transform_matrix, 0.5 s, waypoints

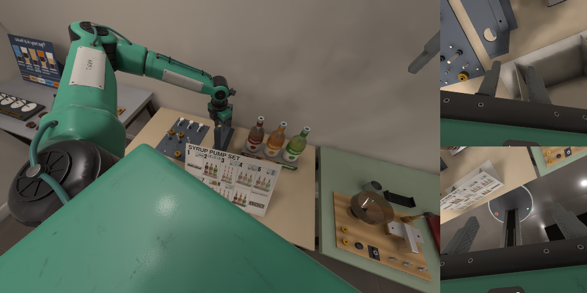R 485 -125 710, 0 0 -100, 0 -100 0, 110. L 538 342 268, 0 -2 -100, -25 -97 1, 38. Base. Head 35 54. Camera 115 43 831, 47 33 -82, 57 -82 0
right matrix: 1.000 -0.001 -0.002 0.485 -0.001 -1.000 -0.001 -0.125 -0.002 0.001 -1.000 0.710; gripper: 0.110
left matrix: 0.968 -0.251 0.004 0.538 -0.251 -0.968 -0.015 0.342 0.007 0.014 -1.000 0.268; gripper: 0.038
base: 0.000 0.000 0.000
head: 0.612 0.950

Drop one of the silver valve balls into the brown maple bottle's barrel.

right matrix: 1.000 -0.001 -0.003 0.485 -0.001 -1.000 0.000 -0.125 -0.003 0.000 -1.000 0.710
left matrix: 0.968 -0.250 0.001 0.446 -0.250 -0.968 -0.012 0.499 0.004 0.012 -1.000 0.212
